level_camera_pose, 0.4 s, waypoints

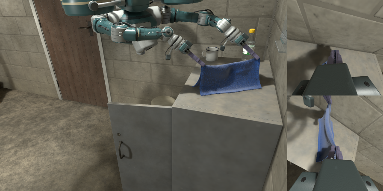R 263 386 971, 74 63 -23, -3 -30 -95, 4. L 547 386 1018, 67 64 -37, -26 -26 -93, 4. Camera 1435, -3 49 87, 100 7 0
R566597493574563477497470405004 L637596504567564463474474407004

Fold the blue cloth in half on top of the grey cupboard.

R566589474571563469509448415006 L629589508572559464494454411006
